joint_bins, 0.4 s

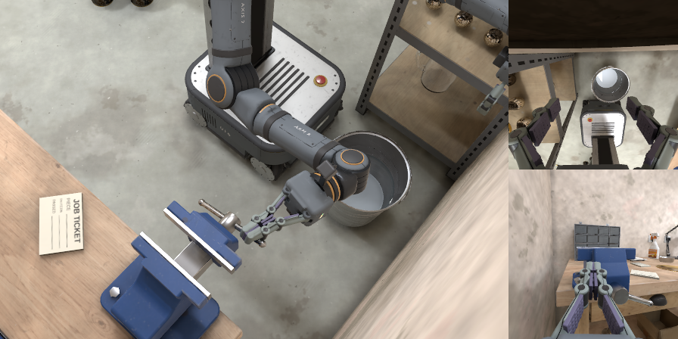R joints 23 30 84 -78 -94 71, 467 -613 968, -20 -94 26, -98 20 -1, 0. L joints 49 -16 54 -11 -104 10, 623 76 715, 0 0 -100, 0 -100 0, 106. Torso joints 539. Camera 631 -816 1795, -26 32 -91, 75 66 2

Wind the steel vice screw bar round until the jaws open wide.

81 135 145 140 112 157 0 127 128 130 127 127 128 255 128
